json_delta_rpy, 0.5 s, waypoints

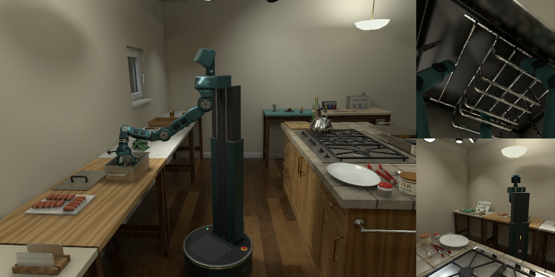R 511 -346 62, -3 -2 -100, -77 -64 4, 109, tips 0 -58 153, 57 33 153, -57 33 152. Base. Camera 1351 1314 685, -68 -69 -24, -71 70 -3

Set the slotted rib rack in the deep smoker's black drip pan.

{"arm": {"position": {"x": 0.0, "y": -0.4, "z": 95.5}, "rotation": {"roll": 0.1, "pitch": 0.1, "yaw": 0.0}, "grip": 0.73, "thumb": {"thumb_x": 0.0, "thumb_y": -0.1, "thumb_z": 0.0}, "index": {"index_x": -0.8, "index_y": -0.3, "index_z": -0.2}, "middle": {"middle_x": 0.6, "middle_y": -0.5, "middle_z": 0.4}}, "base": {"forward": 0.2, "left": 0.0, "turn_left": 0.0}}
